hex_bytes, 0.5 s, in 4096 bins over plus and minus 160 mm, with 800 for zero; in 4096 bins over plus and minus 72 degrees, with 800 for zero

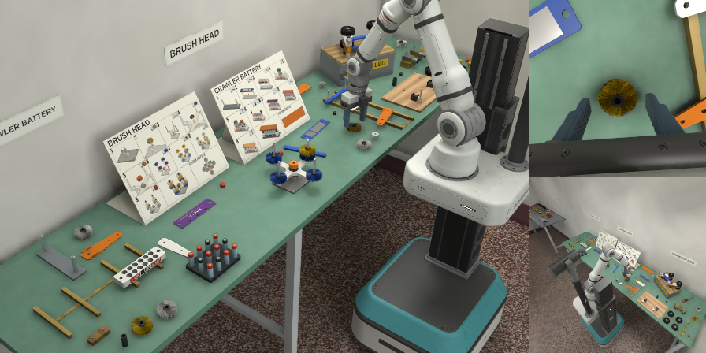R 328 1201 2046, 0 100 0, 81 0 59, 68. Base. Camera 1239, 0 58 82, 100 0 0

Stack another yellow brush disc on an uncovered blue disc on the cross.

80280690E800800800613800800800
